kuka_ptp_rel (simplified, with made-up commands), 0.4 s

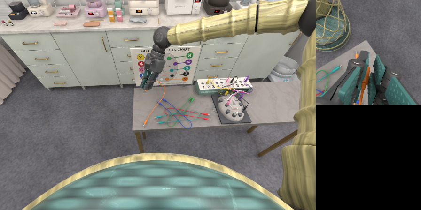R joints 108 27 62 102 133 59 -79, 647 54 272, -34 34 -88, 71 70 0, 11. Torso joints 787. Base. Camera 124 -1 807, 60 0 -80, 0 -100 0

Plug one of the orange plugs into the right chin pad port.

PTP_REL {A1 12.37, A2 -2.19, A3 -3.75, A4 3.09, A5 -4.29, A6 1.40, A7 14.90}
GRIP(6.0)
SET_torso({t1 1.1})
